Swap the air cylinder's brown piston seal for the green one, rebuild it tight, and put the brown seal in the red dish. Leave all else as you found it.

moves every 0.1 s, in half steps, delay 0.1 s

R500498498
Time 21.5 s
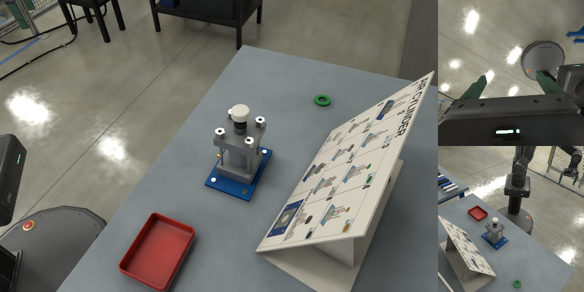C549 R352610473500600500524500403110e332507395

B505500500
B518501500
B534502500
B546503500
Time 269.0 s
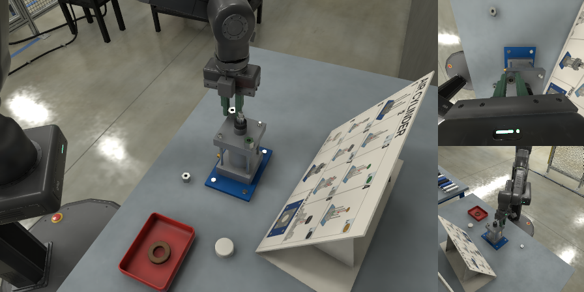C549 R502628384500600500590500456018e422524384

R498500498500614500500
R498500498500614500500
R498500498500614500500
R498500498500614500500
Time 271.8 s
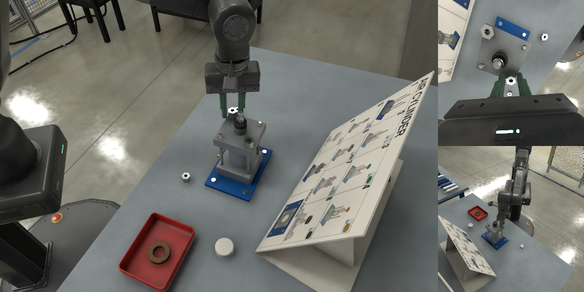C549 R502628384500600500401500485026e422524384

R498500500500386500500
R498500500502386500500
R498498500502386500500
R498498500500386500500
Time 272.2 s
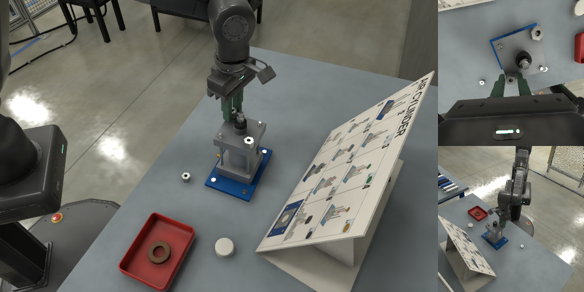C549 R502629384500600500448500415026e422524384

R498498500500386500500
R498498500500386500500
R498498500500386498500
R498498500500386498500
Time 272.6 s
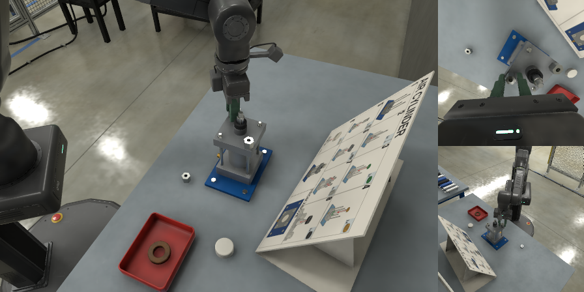C549 R502628384500600500532500405026e422524384

R498498500500386500500
R498500500500386500500
R498500498500388500500
R498498498500388500500
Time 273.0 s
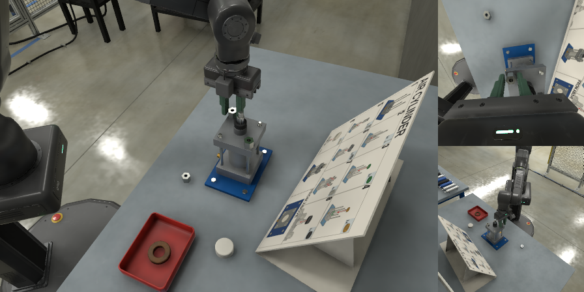C549 R502629384500600500593500463026e422524384

R498498500500386498500
R498498500500386498500
R498498500500386500500
R498498500500386500500
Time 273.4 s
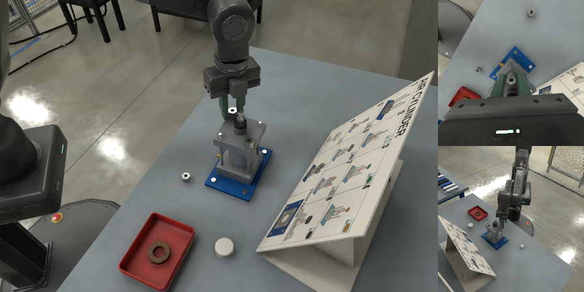C549 R502628384500600500588500547026e422524384

R498500500500394500474
R498498500500434500500
hold
R498498500500496498500
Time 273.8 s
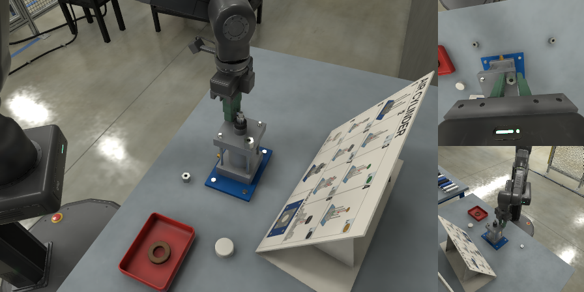C549 R502628384500600500544500590026e422524384

hold
hold
R498500498500510500500
R498500498500550500500
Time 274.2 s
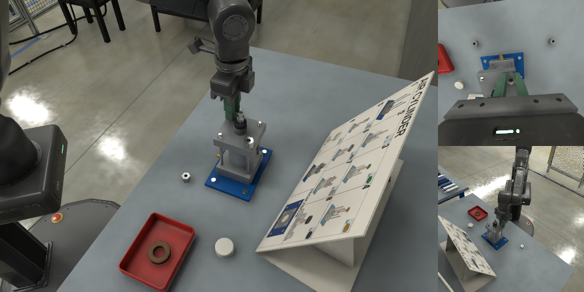C549 R502628384500600500544500590018e422524384

R498500498500592500500
R498500500500610500500
R498500500500612500500
R498500500500614500500
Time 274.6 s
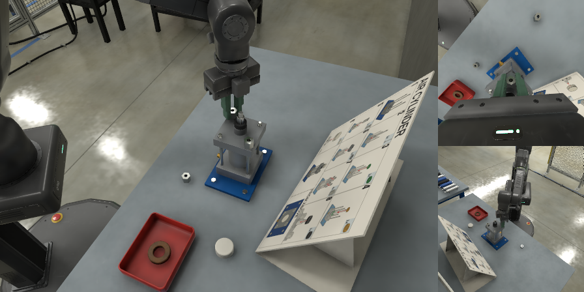C549 R502628384500600500591500541018e422524384

R498500500500614500500
R498500498500614500500
R498500498500614500500
R498500498500614500500
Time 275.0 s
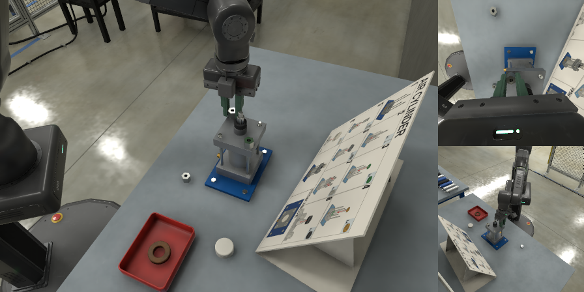C549 R502628384500600500590500457018e422524384

R498500500500614500500
R498500500500614500500
R498500500500614500500
R498500498500614500500
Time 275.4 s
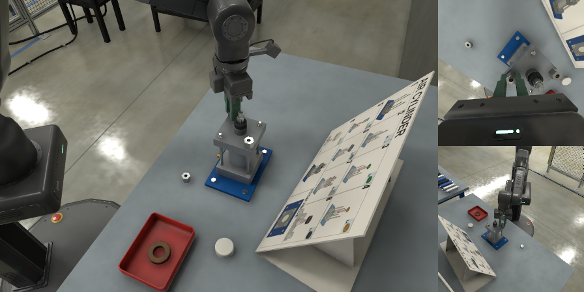C549 R502628384500600500525500403018e422524384

R498500498500614500500
R498500498500614500500
R498500498500614500500
R498500498500614500500
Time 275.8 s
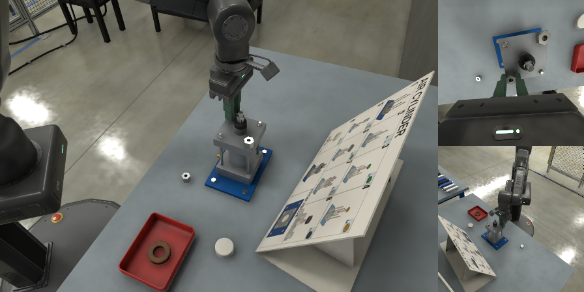C549 R502629384500600500442500419018e422524384

R498500498500614500500
R498500498500614500500
R498500498500614500500
R498500498500614500500
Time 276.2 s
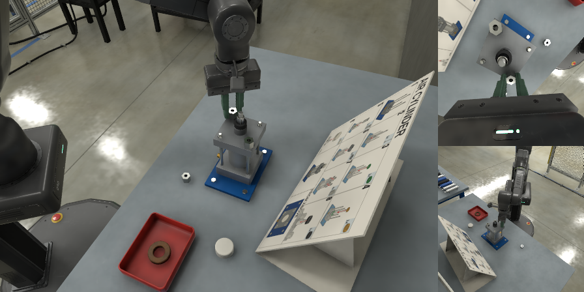C549 R502629384500600500400500492018e422524384

R498500498500614500500
R498500498500614500500
R498500498500606500514
R498500498500566500508
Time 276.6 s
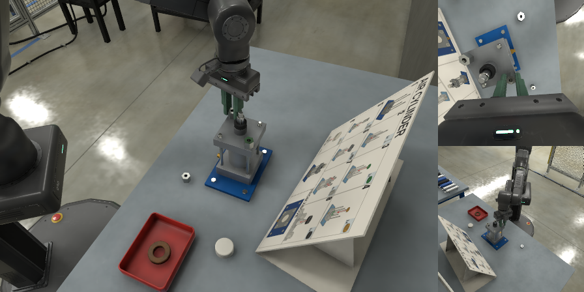C549 R502629384500600500429500571018e422524384

hold
R498500498500504500500
hold
hold
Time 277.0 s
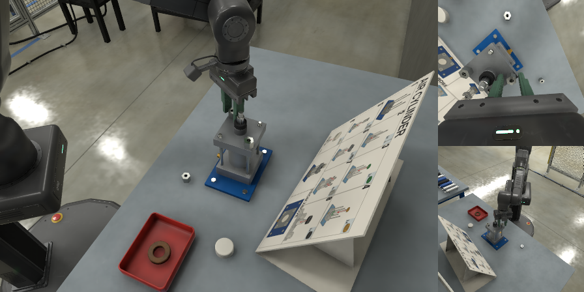C549 R502629383500600500445500583029e422524384

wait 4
R496498502
hold
hold
hold
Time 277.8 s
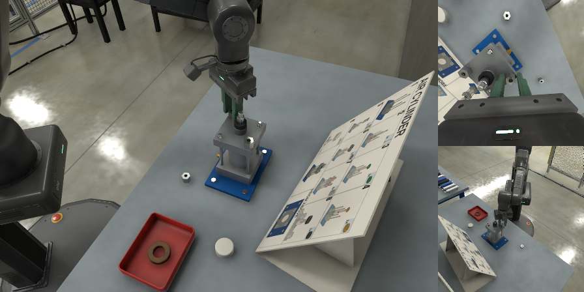C549 R502629384500600500444500583026e422524385

R498498500500450500500
R498498500500402500500
R498498500500388500500
R498498500500386500500
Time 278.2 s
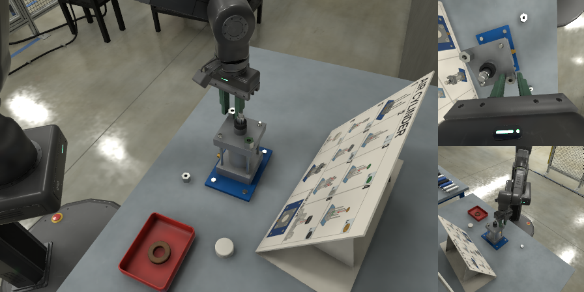C549 R502629384500600500413500549026e422524385

R498500500500386500500
R498500498500386500500
R498498498500386500500
R498498500502386500500
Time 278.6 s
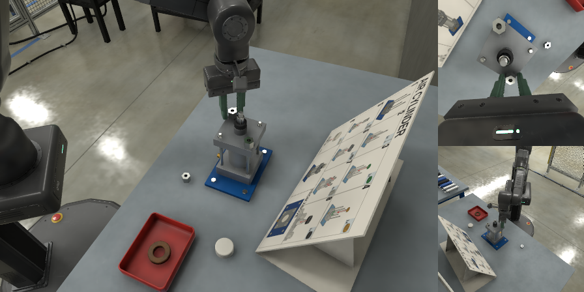C549 R502629384500600500407500464026e422524385

R498498500500386500500
R500498500500386500500
R498498500500386500500
R498500500500388500500
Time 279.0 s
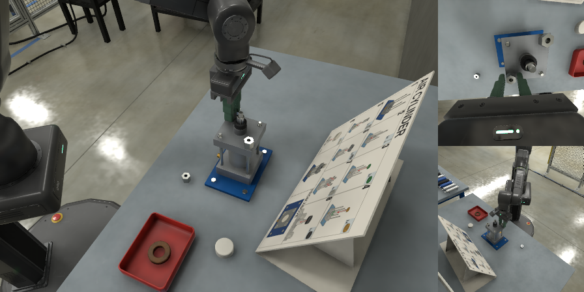C549 R502629384500600500468500405026e422524385

R498498500500386500500
R498498500500386500500
R498498500500386500500
R498500500500386500500
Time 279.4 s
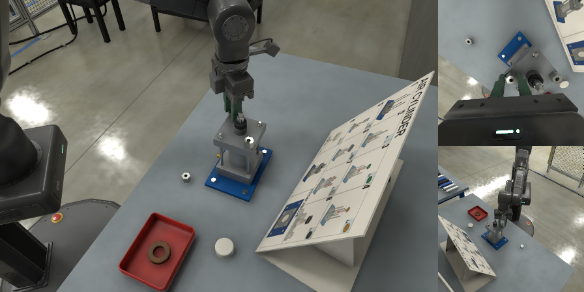C549 R502629384500600500551500414026e422524385

R498500500500386500500
R498498498500386500500
R498498498500386500500
R498498500500386498500
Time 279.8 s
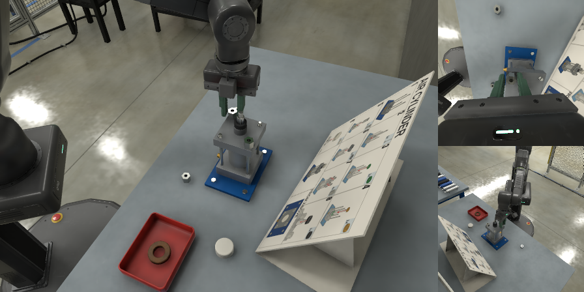C549 R502629384500600500599500484026e422524385

R498498500500386498500
R498498500500386500500
R498498500500386500500
R498500500500394500474
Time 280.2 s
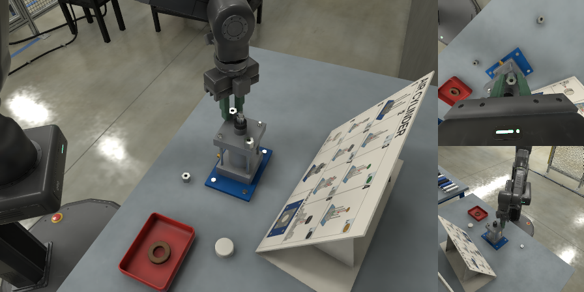C549 R502629384500600500575500566026e422524385

R498498500500436500500
R498498500500478500500
hold
hold
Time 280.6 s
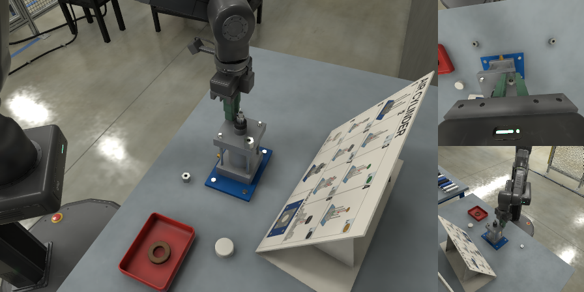C549 R502629384500600500544500590018e422524385

hold
R498498500500508500500
R498500500500548500500
R498500500500592500500
R498500500500610500500
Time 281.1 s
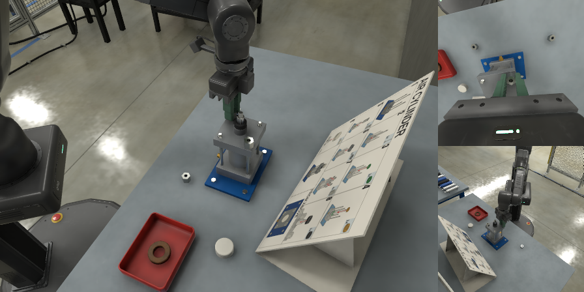C549 R502629384500600500557500582018e422524385

R498500500500614500500
R498500500500614500500
R498500498500614500500
R498500498500614500500
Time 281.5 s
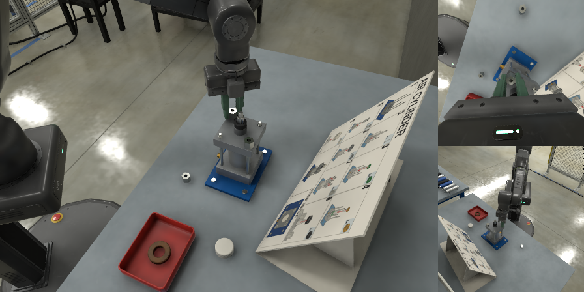C549 R502629384500600500599500510018e422524385

R496500498500614500500
R496500500500614500500
R496500500500614500500
R496500500500614500500
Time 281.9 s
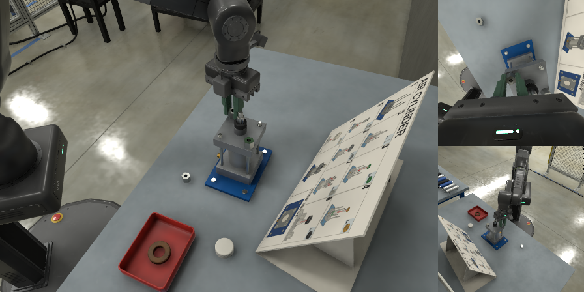C549 R503629384500600500572500430018e422524385

R496500500500614500500
R496500500500614500500
R496500500500614500500
R496500500500614500500
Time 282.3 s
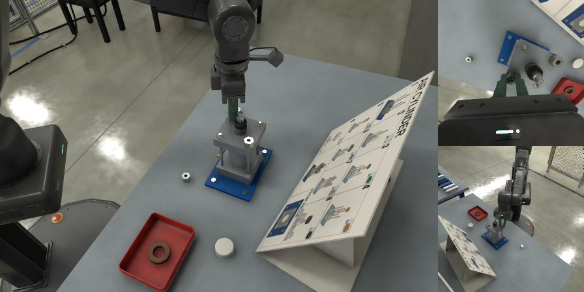C549 R503629384500600500493500400018e422524384

R496500500500614500500
R496500500500614500500
R496500500500614500500
R496500500500614500500
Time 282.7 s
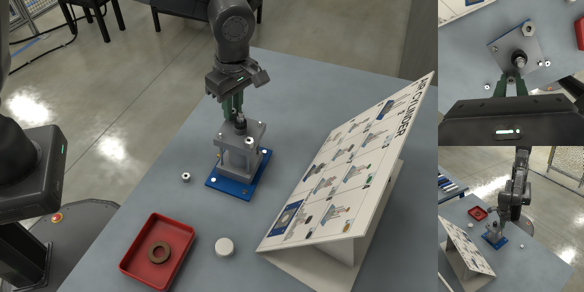C549 R503629384500600500419500442018e422524384

R496500500500614500500
R496500502500614500500
R496500502500614500500
R496500502500614500500
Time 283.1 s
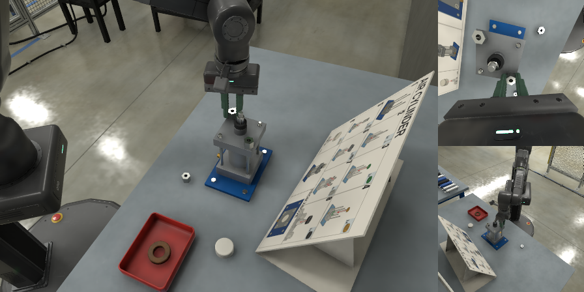C549 R502629384500600500403500525018e422524385

R498500500500606500515
R498500500500566500508
hold
hold
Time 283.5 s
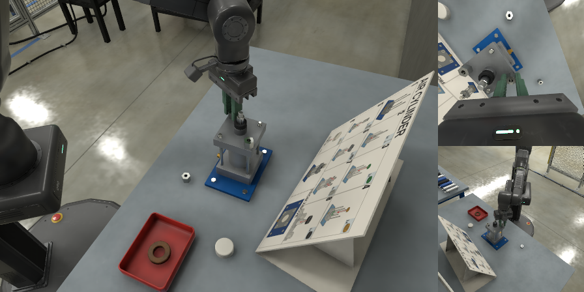C549 R502629384500600500443500582018e422524385

R498498500500500500500
hold
R498498500500492500500
R498498500500452500500
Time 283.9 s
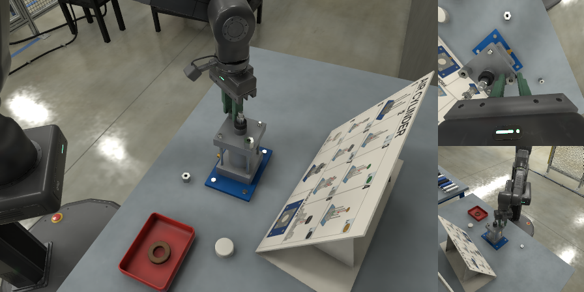C549 R502629384500600500444500583026e422524385

R498498500500408500500
R498498500502388500500
R498498500502386500500
R498498500500386498500
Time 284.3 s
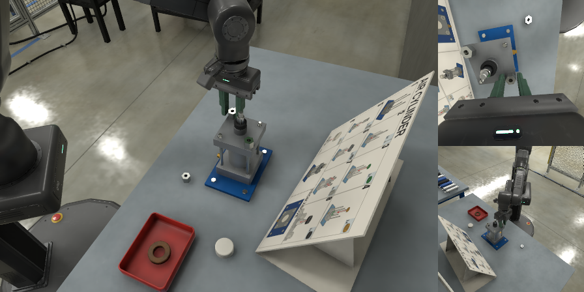C549 R502629384500600500408500539026e422524385

R498500500500386498500
R498500500500386500500
R498498500500386500500
R498498500500386500500
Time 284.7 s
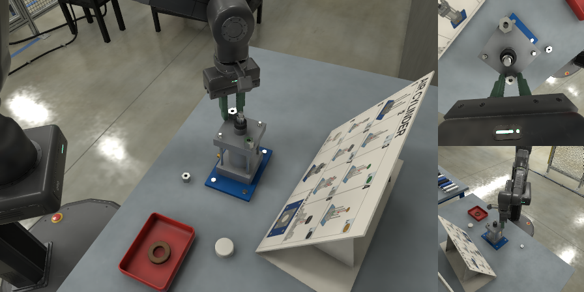C549 R502629384500600500411500454026e422524385

R498498500500386500500
R498498500500386500500
R498498498500388500500
R498498498500388500500
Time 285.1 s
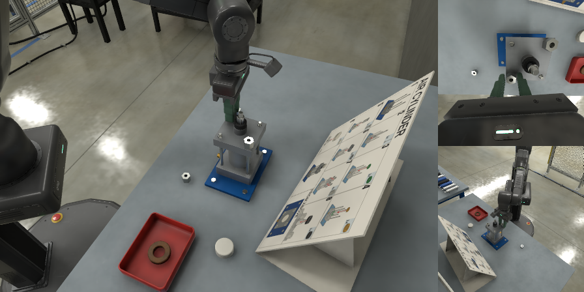C549 R502629384500600500478500402026e422524384

R498500500500386500500
R498500500500386500500
R498498500500386498500
R498498500500386498500
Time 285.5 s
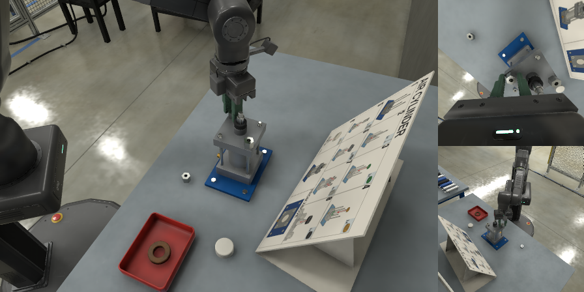C549 R502629384500600500560501420026e422524384

R498498500500386500500
R498498500500386500500
R498498500500386500500
R498498500500386498500
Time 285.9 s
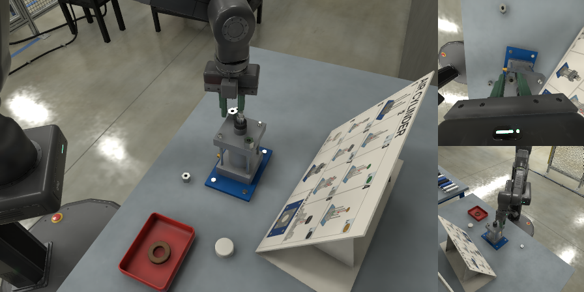C549 R502629384500600500600500495026e422524384

R498500500500386498500
R498500500500386500500
R498498500500394500474
R498498498500434500500
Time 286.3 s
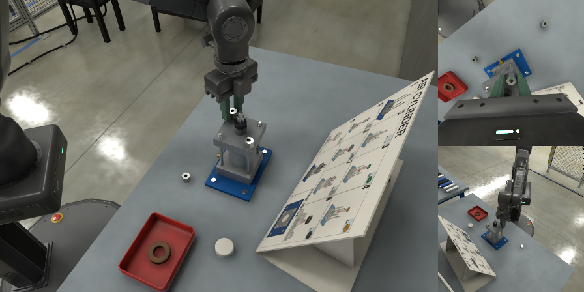C549 R502629384500600500568500573026e422524385

R498498498
hold
hold
hold
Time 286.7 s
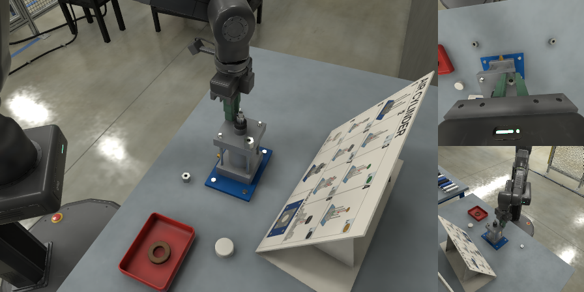C549 R502629384500600500544500590018e422524385

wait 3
R498498500500548500500
R498498500500596500500
R498498500500612500500
R498498498500614500500
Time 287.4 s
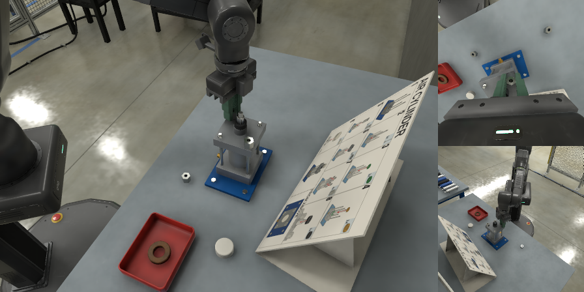C549 R502629384500600500573500568018e422524384

R498498498500614500500
R498498498500614500500
R498498498500614500500
R496498498500614500500
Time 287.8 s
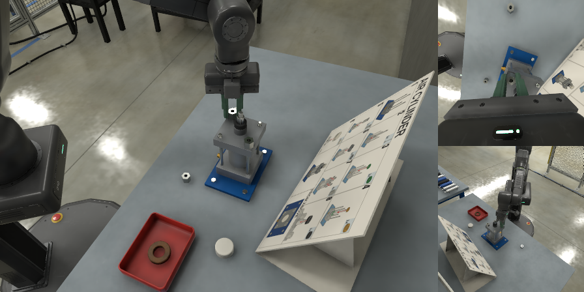C549 R502629384500600500599500488018e422524384

R496498498500614500500
R496498498500614500500
R496498498500614500500
R496498498500614502500
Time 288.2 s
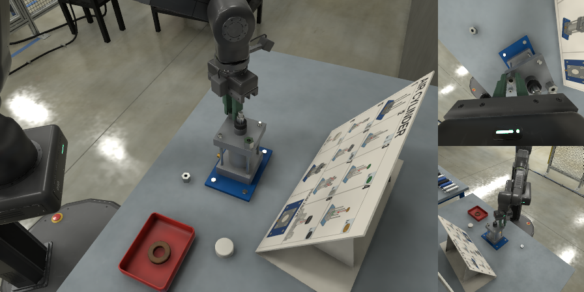C549 R503629384500600500555500416018e422524384

R496498500500614502500
R496498500500614500500
R496498500500614500500
R496498500500614500500
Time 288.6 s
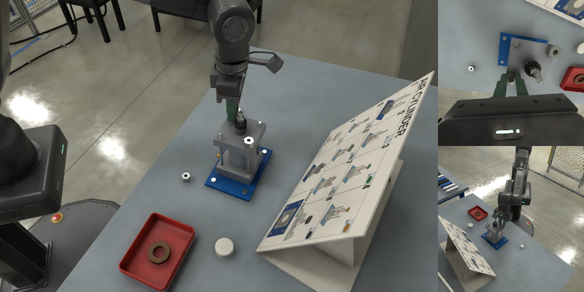C549 R503629384500600500471500404018e422524385

R496498500500614500500
R496498500502614500500
R496498500502614500500
R496498502500614500500
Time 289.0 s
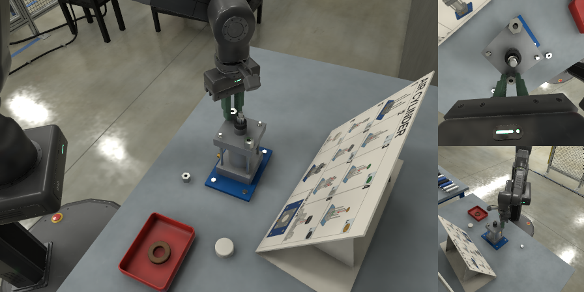C549 R503629384500600500408500461018e422524385

R496498502500614500500
R496498502500614500500
R498498502500614500500
R498498502500606500515
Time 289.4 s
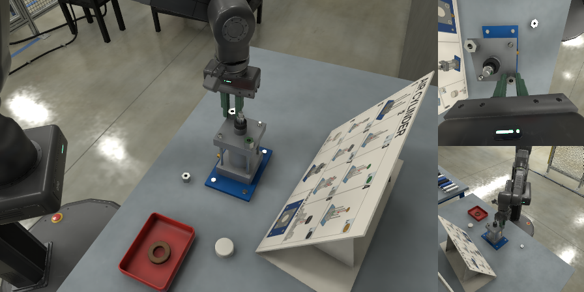C549 R502629384500600500411500545018e422524385

R498498500500566500508
hold
hold
hold
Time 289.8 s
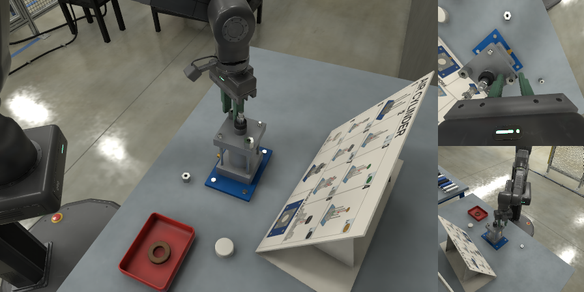C549 R502629384500600500444500583026e422524385

R498500500
R498500500500492500500
R498498500500452500500
R498498500500408500500
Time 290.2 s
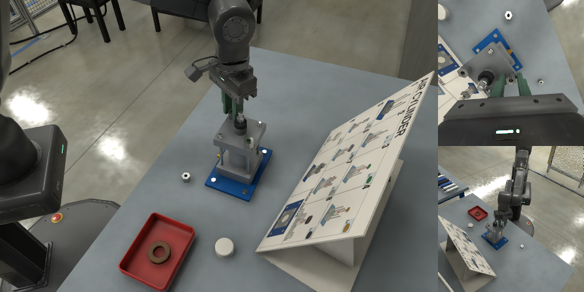C549 R502629384500600500438500579026e422524385

R498498500502390500500
R498498500502386500500
R498498500500386498500
R498498500500386498500
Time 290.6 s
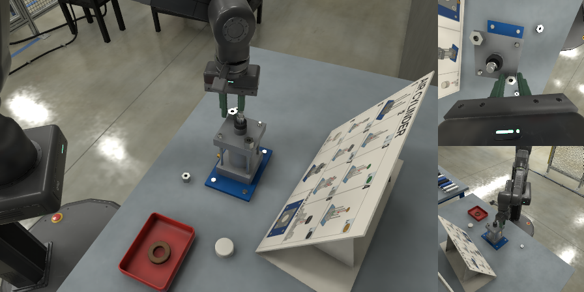C549 R502629384500600500400500507026e422524384

R498500500500386500500
R498500500500386500500
R498498500500386500500
R498498500500386500500
